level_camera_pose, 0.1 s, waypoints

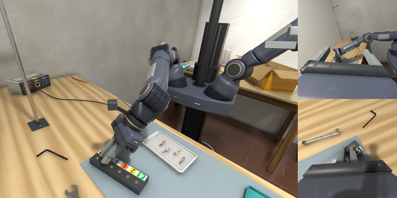R -102 359 325, -58 76 -28, -43 0 90, 14. L 339 16 421, -95 7 30, 30 32 90, 110. Camera 405, 3 45 89, 100 -7 0
R474590331442576472457500590014 L585504355405507530530532590110

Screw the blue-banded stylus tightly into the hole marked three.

R474589332453576456431500572014
